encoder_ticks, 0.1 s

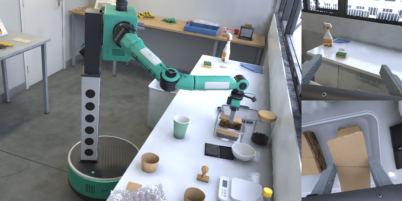R joints 58 51 -45 57 -117 94 22, 672 -585 126, 0 0 -100, -41 -91 0, 60. L joints -40 11 81 135 110 -56 132, 255 552 328, 100 -5 -7, -6 -100 -8, 110. Torso joints 734. Base. Camera -22 -2030 920, 14 89 -44, 99 -11 10
2708,2623,1537,2696,718,3122,2296,60,1588,2173,2966,3588,3296,1408,3547,110,734,0,0,2048

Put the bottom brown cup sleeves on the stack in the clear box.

2678,2609,1530,2665,712,3069,2285,50,1588,2173,2966,3588,3296,1408,3547,110,734,0,0,2048
